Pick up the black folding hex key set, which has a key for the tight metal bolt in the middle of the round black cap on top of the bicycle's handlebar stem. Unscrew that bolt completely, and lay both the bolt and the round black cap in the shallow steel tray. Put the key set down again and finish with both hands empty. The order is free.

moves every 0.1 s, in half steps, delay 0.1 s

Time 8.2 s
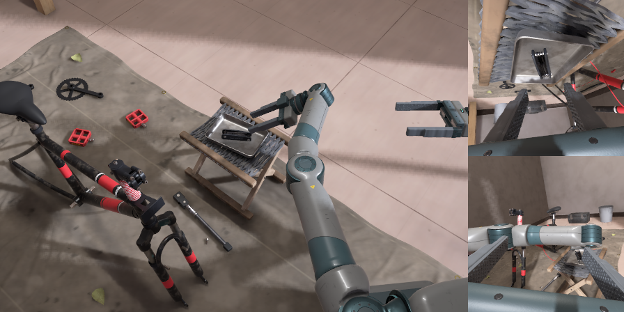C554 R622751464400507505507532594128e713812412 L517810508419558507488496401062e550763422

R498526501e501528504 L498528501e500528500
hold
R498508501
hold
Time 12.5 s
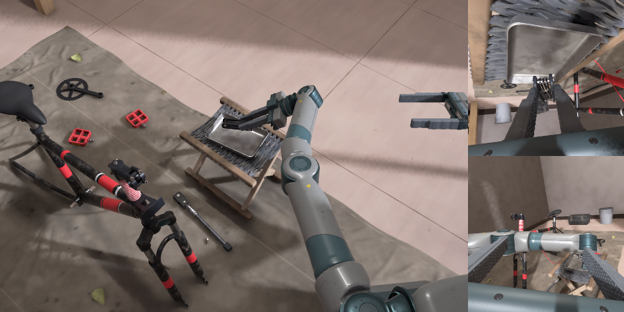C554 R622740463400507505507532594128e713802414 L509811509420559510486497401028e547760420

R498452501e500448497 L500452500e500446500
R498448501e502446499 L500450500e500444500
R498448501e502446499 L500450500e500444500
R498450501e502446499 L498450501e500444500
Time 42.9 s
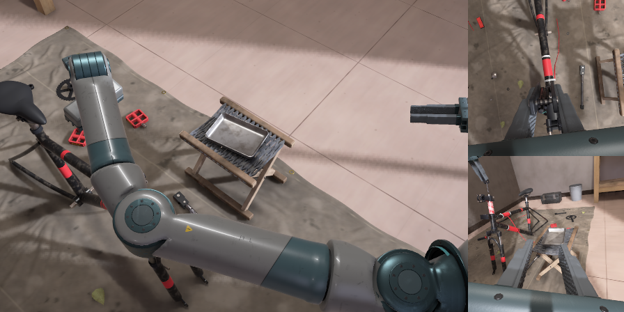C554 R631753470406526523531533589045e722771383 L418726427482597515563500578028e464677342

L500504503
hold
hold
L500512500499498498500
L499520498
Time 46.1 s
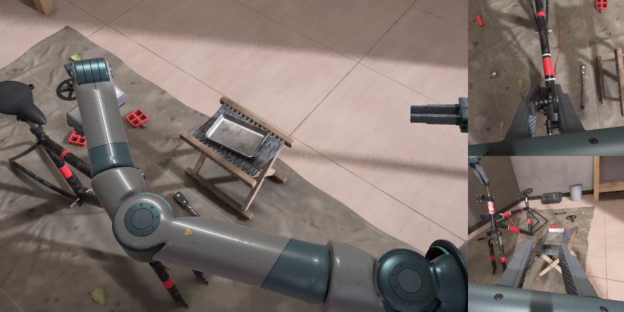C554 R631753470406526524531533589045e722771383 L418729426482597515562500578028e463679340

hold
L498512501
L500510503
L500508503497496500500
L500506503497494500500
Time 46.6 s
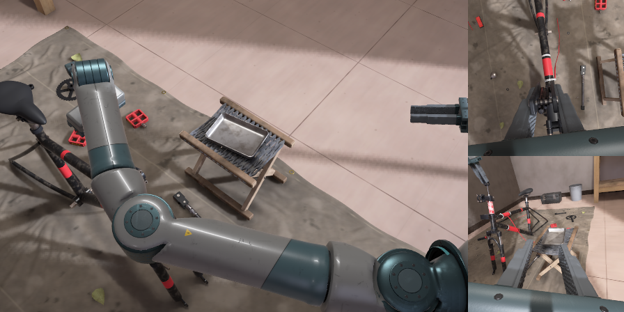C554 R631753470406526524531533589045e722771383 L418729426482597515563500578028e463679340

L500506503499500498500
L500506503500508497500
L501508502500508497500
L500510500499502498500
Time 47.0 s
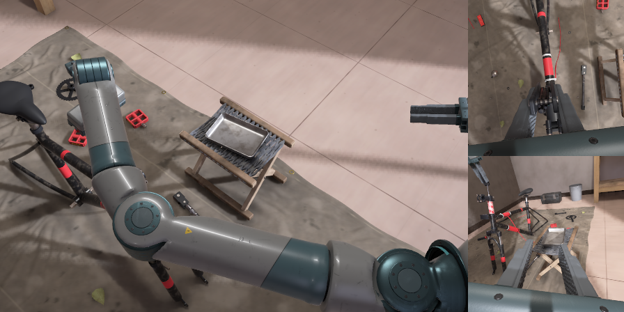C554 R631753470406526523531533589045e722771383 L418729426482597514563500578028e464679341

L500512500
L500514500499496498500e501494494
hold
hold
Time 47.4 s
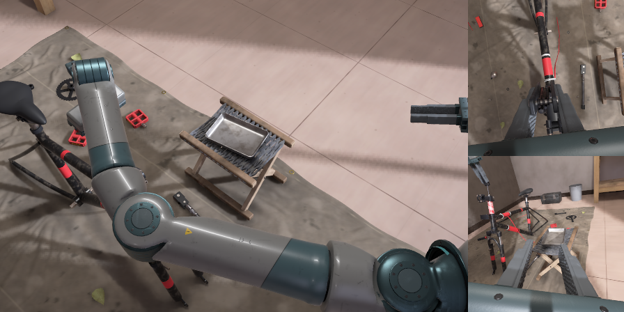C554 R631753470406526524531533589045e722771383 L419729426482597515563500577028e463679340

hold
hold
hold
L498508501
L497502502
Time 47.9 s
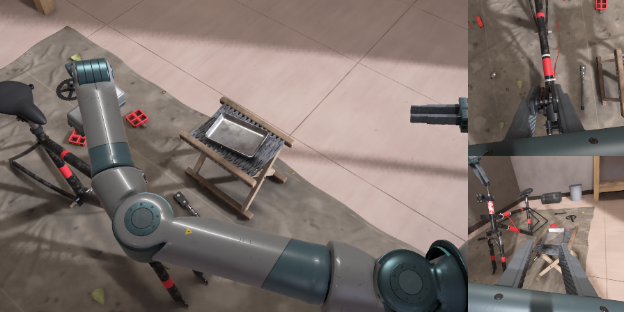C554 R631753470406526524531533589045e722771383 L419729426481597515563500578028e463678340

L497500502
L495496503
L495498503
L497500502
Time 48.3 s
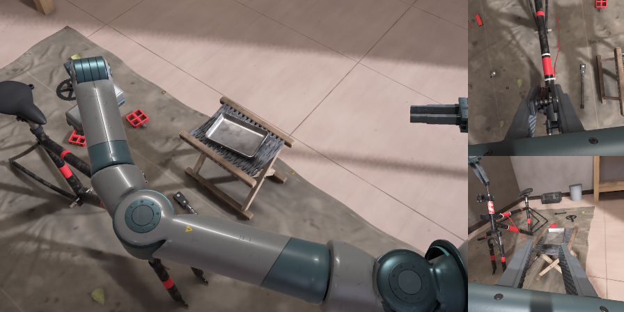C554 R631753471406526524531533589045e722771383 L418729427483597514563500578028e464678341

L498506501
hold
hold
L498506501
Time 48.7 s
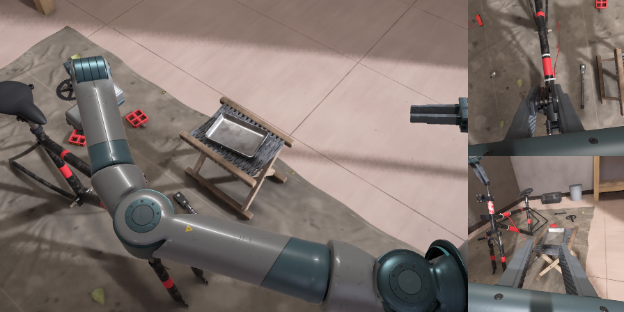C554 R631753470406526524531533589045e722771383 L418729427482597514563500578028e464678341

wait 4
L500506500
L500508500
L500510500
L500510500
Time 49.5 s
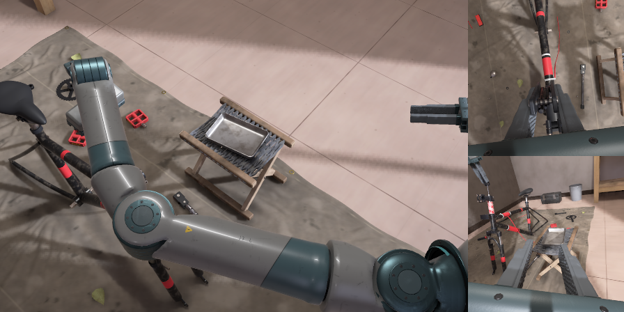C554 R631753470406526524531533589045e722771383 L418729427482597514563500578028e464678341

L500512500
L500510500
hold
hold
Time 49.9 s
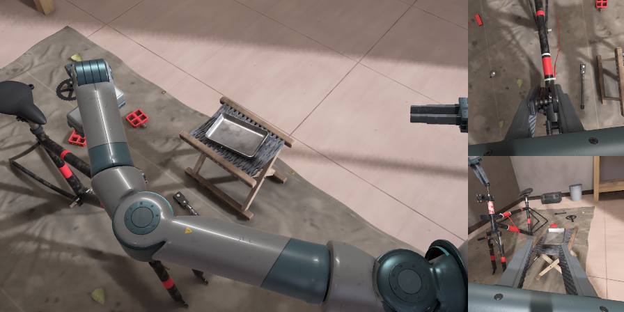C554 R631753470406526524531533589045e722771383 L419730426482597515563500578028e463678340

L500508500505500507500
L500510497509500513500
L502510496517500524500
L501510494525500531500
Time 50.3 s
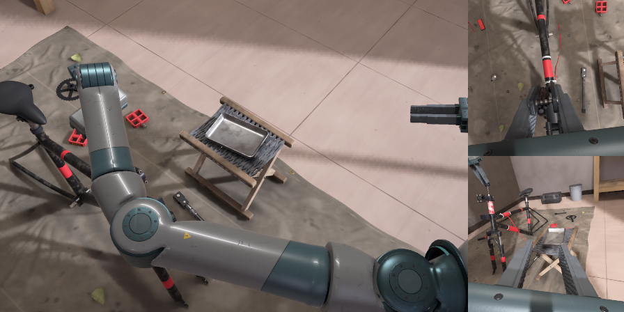C554 R631753470406526523531533589045e722771383 L419730426478596518563500578028e463679338

L501512494528500536500
L501512494530500538500
L502512496530502538500
L502512496528502539500
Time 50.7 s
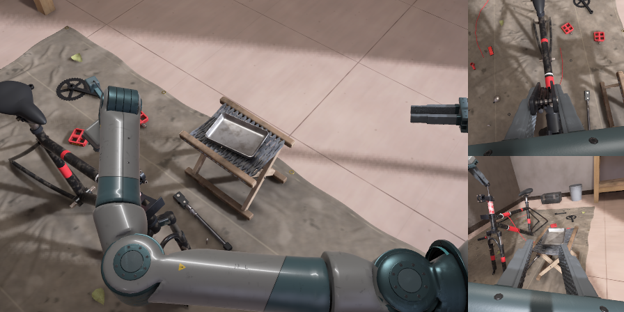C554 R631753470406526524531533589045e722771383 L419731426459585533562499578028e461683323

L502512496528500539500
L502512496529500541500
L500512497529500541500
L500512497529500541500
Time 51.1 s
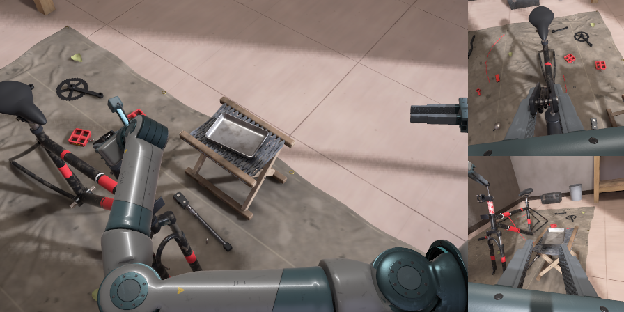C554 R631753470406526523531533589045e722771383 L420731425442567547562500578028e461685311

L500512497528500539500
L500512497527500537500
L500512497523502533500
L502512499519502526500
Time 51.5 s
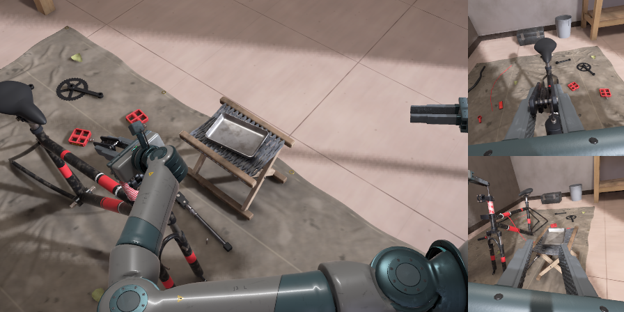C554 R631753470406526523531533589045e722771383 L420732425430543557563500578028e461687305

L502510499512500516500
hold
hold
L497510500
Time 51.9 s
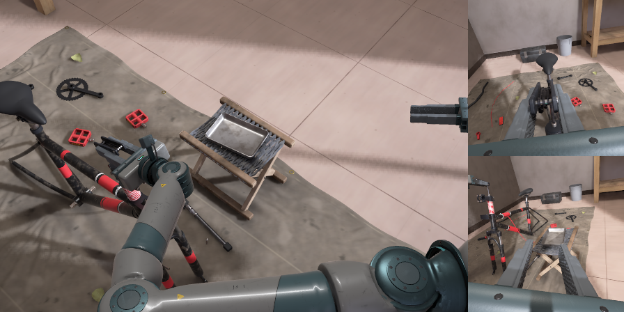C554 R631753470406526523531533589045e722771383 L420732425426532560563500578028e461687304

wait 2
L497510500496492501500
L498510501494484502500
L500508500491472504500
L501508502487462507500
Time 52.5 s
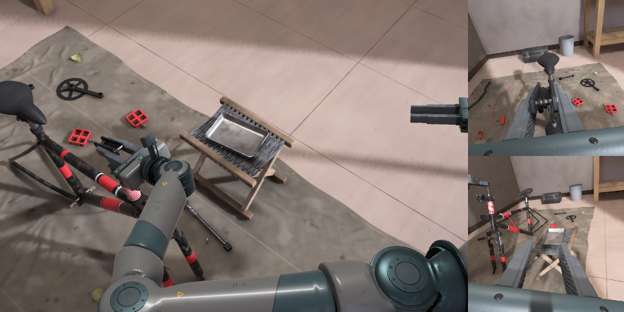C554 R631753470406526524531533589045e722771383 L420732425424532557560501580028e461687307

L501508502486454508500
L501508502486448508500
L502508503486446508500e506498636
L502508503487446509500e513496638
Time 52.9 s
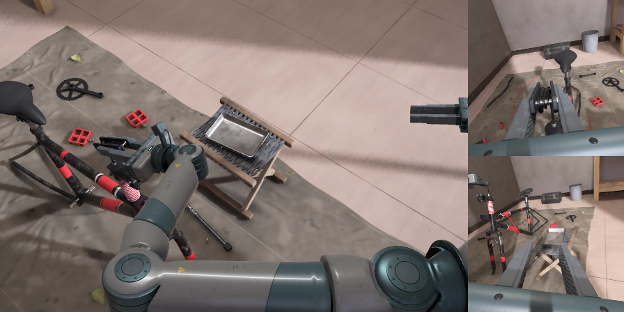C554 R631753470406526523531533589045e722771383 L421732425413531539544509589028e461688320

R498504501 L502508503487444509500
L502508503485444510500
L502508503487444509500
L505508504487444509500
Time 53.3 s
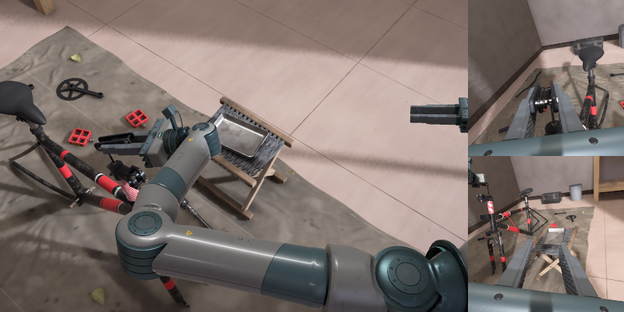C554 R631753470406526524531533589045e722771383 L421732426405528514519517597028e463688340

L505508504487444509500
L505508504487444509500
L503508505487444509500e557516624
L502510503487446509500e565498628
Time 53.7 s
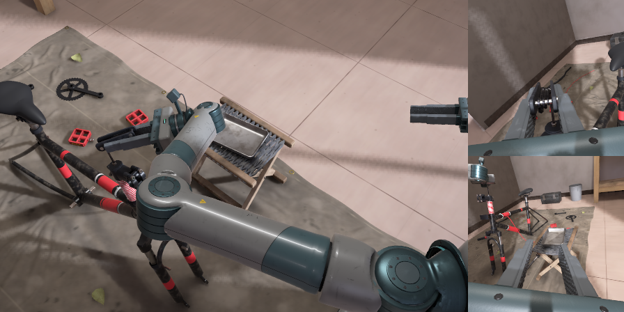C554 R631753470406526524531533589045e722771383 L421732427404522486491524597028e469690359

L502510503489448508500e571490626
L502508503491454501500e566486606
L502506503502466486500e540484563
L501504502512480472500
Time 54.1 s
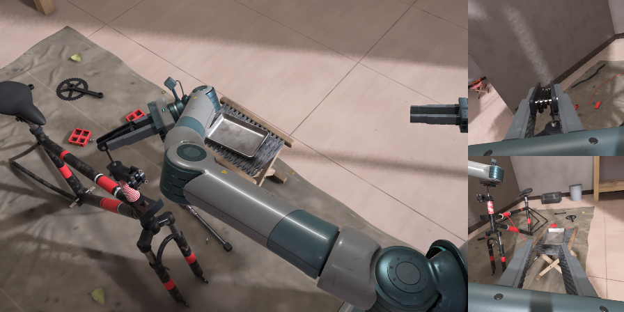C554 R631753470406526524531533589045e722771383 L422732427410515459465529589028e479690377

R500502500 L500504500520488459500
L497504500522492455500
L497504500521490453500
R498504501 L496504501521488453500
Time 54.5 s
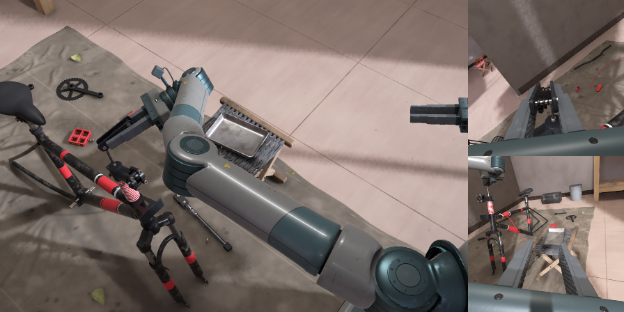C554 R631753470406526524531533589045e722771383 L422731427418534454463529588028e479686378

L496504501521486453500
L497504502519486454500e498472494
L497506502516488461500
L497506502513490471500
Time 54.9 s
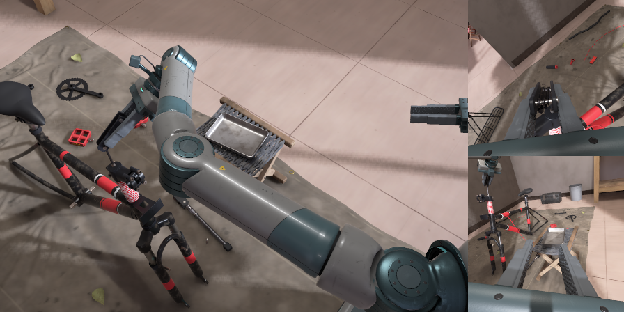C554 R631753470406526524531533589045e723771383 L421731427432558454465529589028e478682375

L500506503509492481500
hold
L498508504504500495500
hold
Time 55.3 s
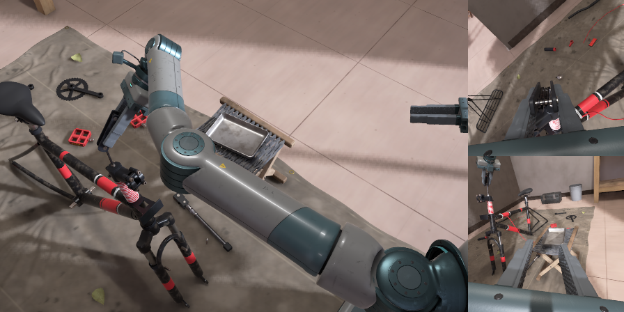C554 R631753470406526524531533589045e722771383 L421731427443568454464529589028e479680376

hold
hold
L494504499504498495500
L490500497506498491500
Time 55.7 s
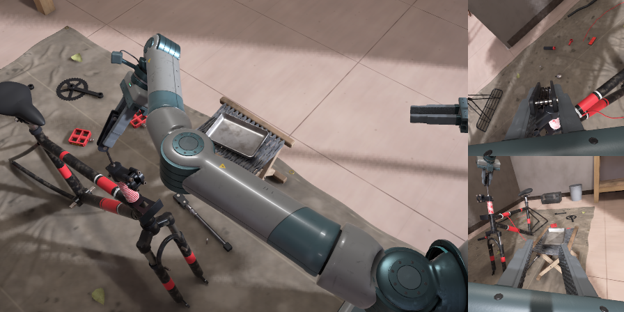C554 R631753470406526523531533589045e722771383 L421731427443569455465529589028e479680376

L489492498506498491500
L488484501505502494500
L491484504507516495500
L492488503510532493500
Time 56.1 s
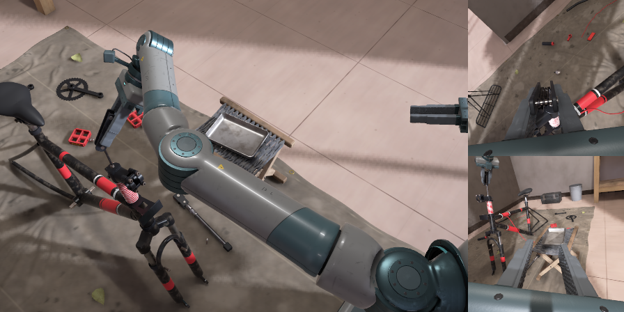C554 R631753470406526524531533589045e722771383 L420729427447572456466528590028e478679375

L494494499513550491500
L495498496518562487500
L495498496520570486500
L495498496521574485500
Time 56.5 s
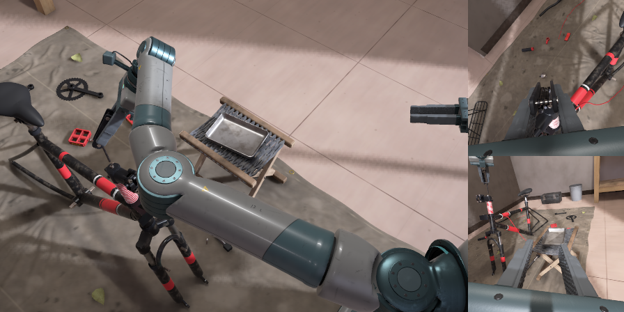C554 R631753470406526523531533589045e722771383 L419727427441578477492522597028e471678361

L495500496521574485500
L493500497521576485500
L492498499521576485500
L492498499521576485500
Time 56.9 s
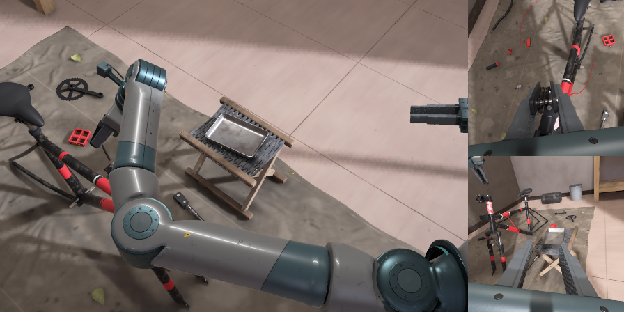C554 R631753470406526523531533589045e723771383 L418726426445583510534511594028e463680338

L493500500521574485500
L493502500521574485500
L493504500521574485500
L490504500521576485500
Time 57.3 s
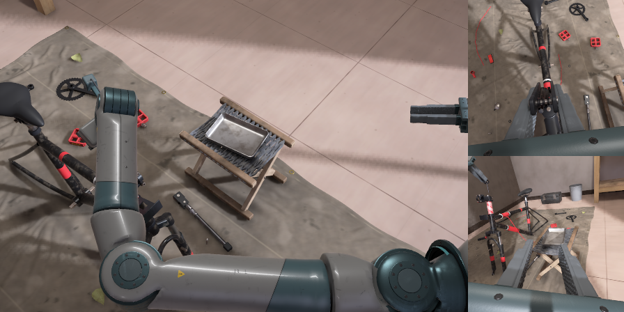C554 R631753470406526523531533589045e722771383 L417726426463584539569497572028e461683320

L490504500524574485500
L490504503524574485500
L490506503524574485500
L490504503524572485500
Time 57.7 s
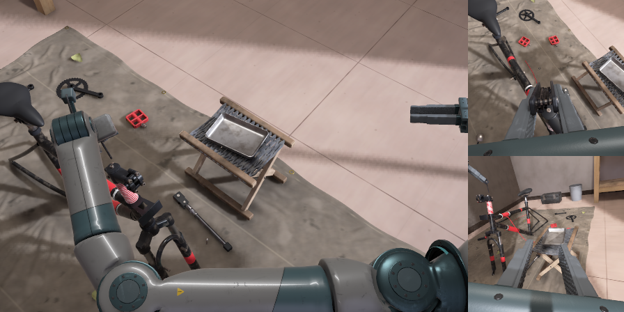C554 R631753470406526524531533589045e722771383 L417726425491581559591483537028e461684312

L491504504521566488500
L493502505519558489500
L496502505514544492500
Re503500500 L498502504509530496500e502490558
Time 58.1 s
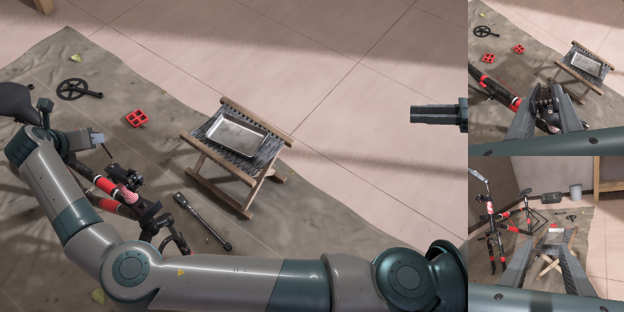C554 R631753470406526524531533589045e722771383 L415727426520573565596473500028e461684320

hold
L497502502
hold
hold
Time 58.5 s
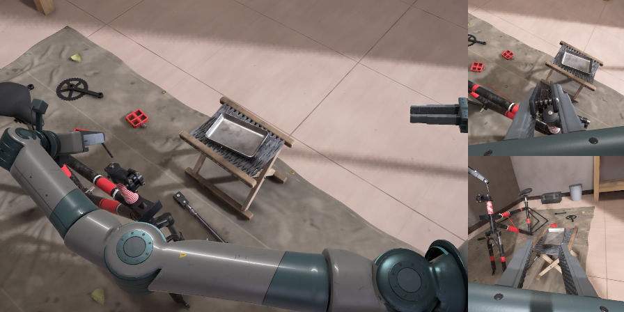C554 R631753470406526524531533589045e723771383 L415726426527571565596473490028e461683328

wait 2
L489506495493504497500
L485508489488506497500
L485510489488506497500
L493512493
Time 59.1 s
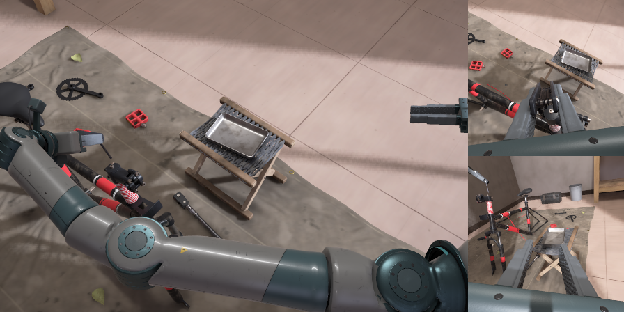C554 R631753470406526524531533589045e723771383 L414727425528572563595471490028e462682332

hold
hold
hold
L498512501
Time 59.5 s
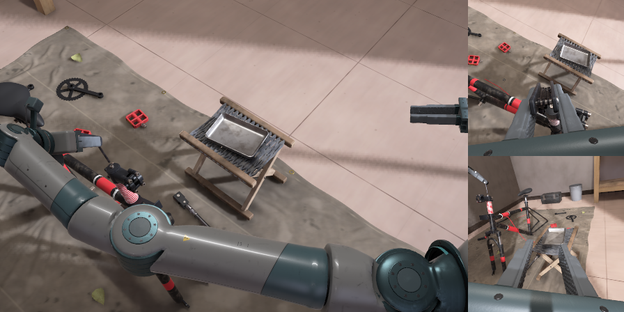C554 R631753470406526523531533589045e723771383 L414727424530574560595471489028e462681336

L500518500
L502522499
L502520499
L500516497
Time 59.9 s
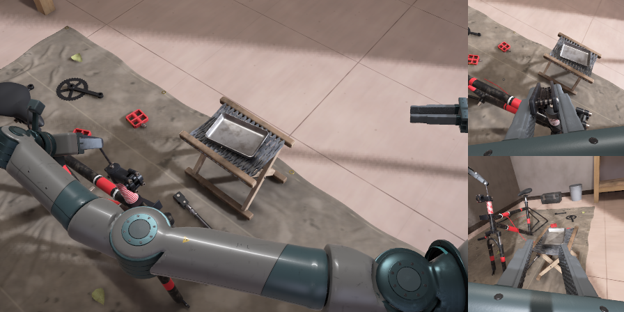C554 R631753470406526524531533589045e723771383 L414730424530574560595471489028e462682335

L499514498
L502514499
L502516499
hold
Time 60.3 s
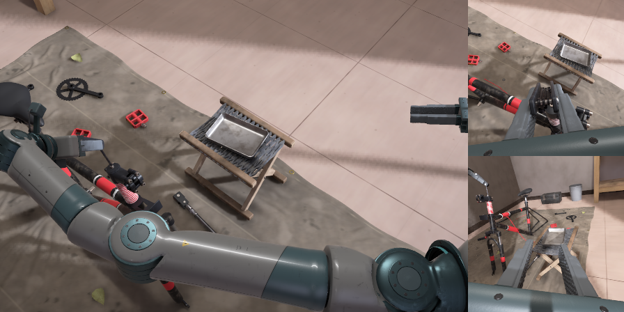C554 R631753470406526524531533589045e723771383 L414730424529574561595471489028e462683333

hold
hold
L497506500
L496494501
L492486503494496499500
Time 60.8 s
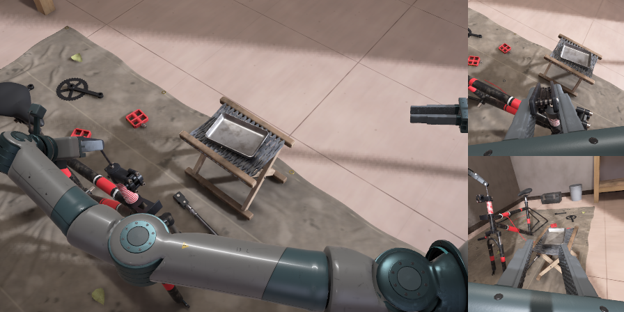C554 R631753470406526524531533589045e723771383 L414730423529573562595471489028e462683332

L492480506496490501500
L495486503497490502500
L496496501
hold
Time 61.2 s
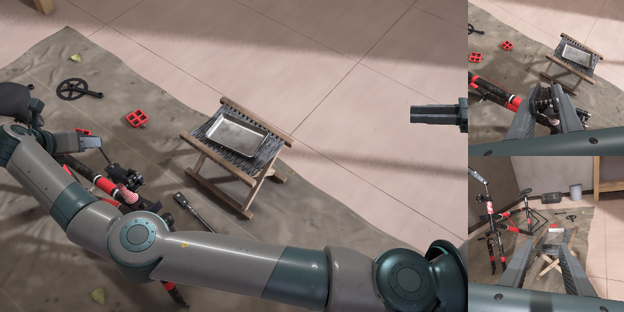C554 R631753470406526524531533589045e723771383 L414728424527575560595471493028e462682332

hold
L498506501
hold
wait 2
L498510501499506498500
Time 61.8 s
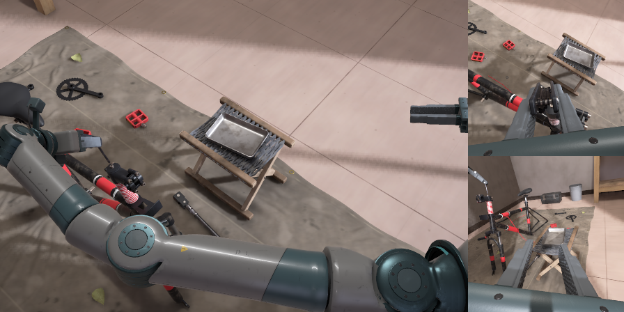C554 R631753470406526524531533589045e723771383 L414728424526575560596471494028e462682331

L500514500499510498500
L501518502499510498500
L503518500
L502516499
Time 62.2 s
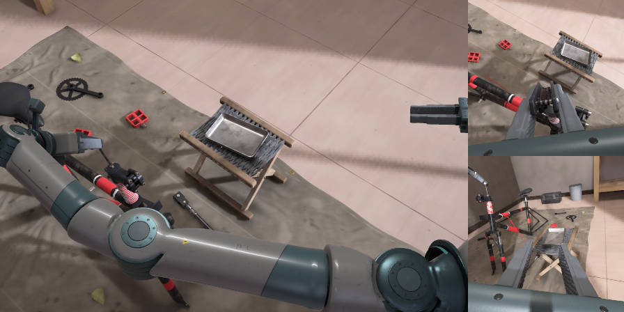C554 R631753470406526524531533589045e723771383 L414729423529575559595471490028e462682334

L500514497
L499514498
L500512500
hold
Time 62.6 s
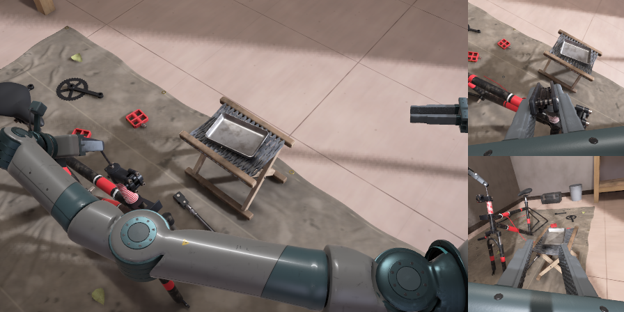C554 R631753470406526524531533589045e723771383 L414731423529575559595471490028e462683334

hold
L498506501
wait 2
L498508501512498499500
L498508501525492497500
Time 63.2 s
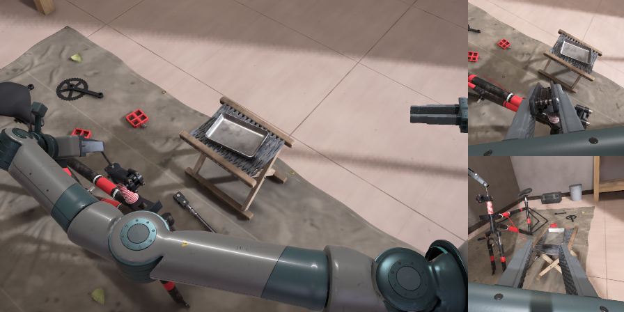C554 R631753470406526524531533589045e723771383 L414731423529575559595471490028e462683333

L499508498540482498500
L498508494546472499500
L500510493530458503500
L501508492509446509500
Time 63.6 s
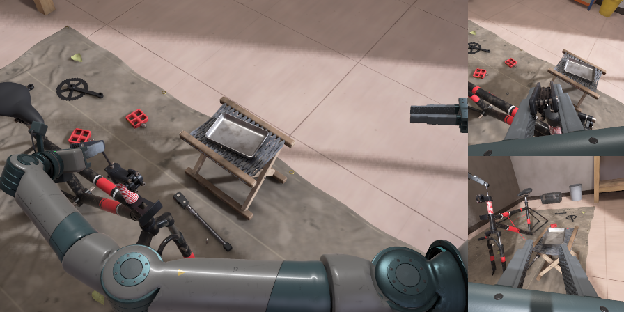C554 R631753470406526523531533589045e723771383 L415732423523561576596472494028e461686319

L503506493490442510500
L505504497481442511500
L506504498479444508500
L506506501475444506500
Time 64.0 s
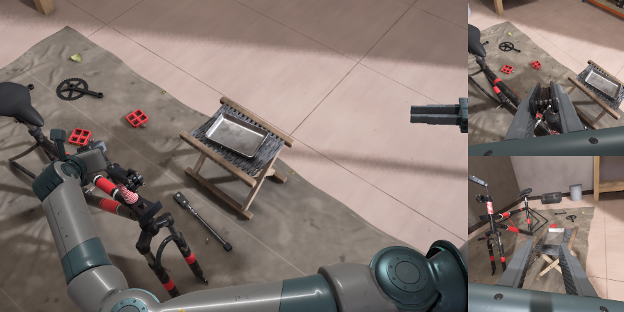C554 R631753470406526524531533589045e723771383 L415731422496563577595478523028e462685300

L504506502471444504500
L502506503467442502500
L502506503463436500500
L500504503463430497500
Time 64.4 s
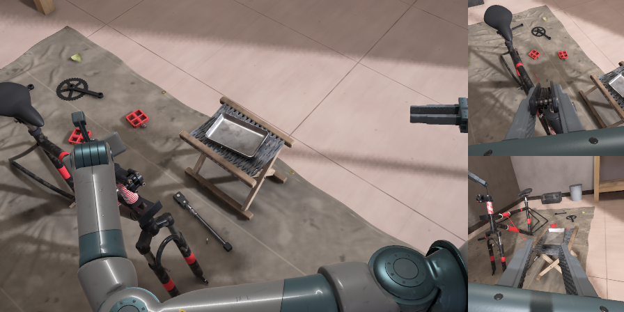C554 R631753470406526523531533589045e722771383 L416731422473574562584487553028e462683300

L500504503462424495500
L500504503464424494500
L501504502464422494500e500510645
L502504503467422494500
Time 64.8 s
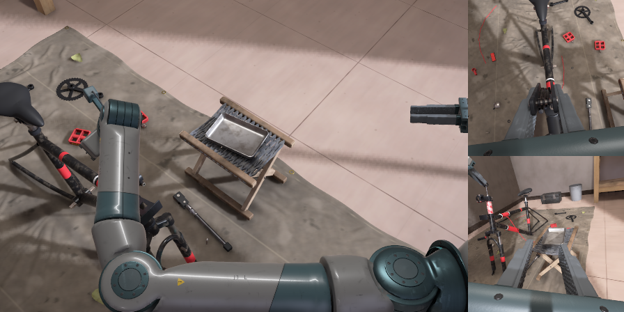C554 R631753470406526524531533589045e723771383 L417731423456584532557499582028e461685316

L502504503469420495500
L503504505473420500500e527498651
L503504505475420506500
L503506505477420512500
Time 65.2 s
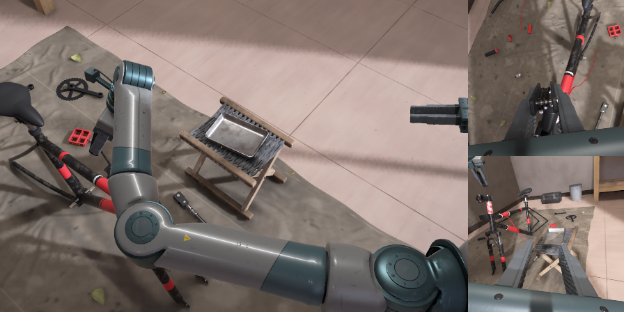C554 R631753470406526524531533589045e723771383 L417730423451587498519513597028e463686340

L503506505478422514500
L503506505480428514500
L503506505484438512500
L502506503487454509500
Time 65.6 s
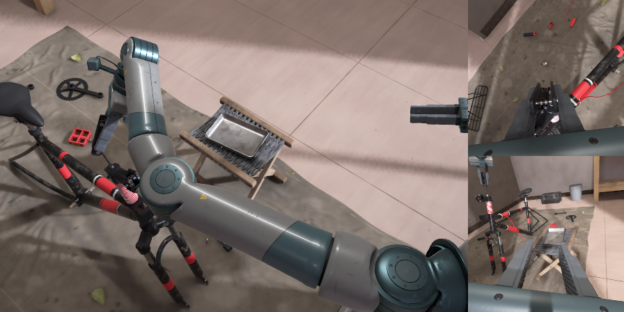C554 R631753470406526524531533589045e723770383 L417730424453582467477525594028e471686364

L500504503
L498498504
L495490503
L493486505502506499500
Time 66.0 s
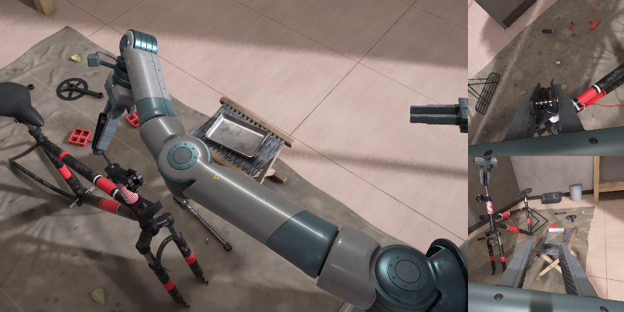C554 R631753470406526524531533589045e723771383 L418730424456579456462528588028e478685376

L492486503506522498500
Re502502499 L493492500511540495500e449492411
L493498497516556491500e438494375
L497500495520566486500
